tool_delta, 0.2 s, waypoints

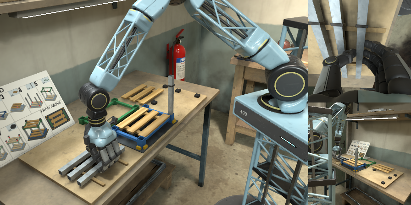R -209 665 768, -1 100 -1, 83 0 -56, 14, tips 0 -19 175, 30 18 178, 0 18 178, -30 18 178. Base. Camera 718, -1 47 88, 100 2 0

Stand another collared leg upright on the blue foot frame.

R503499480500501500486t500521490i500486495m500488495r500486495 B500500500
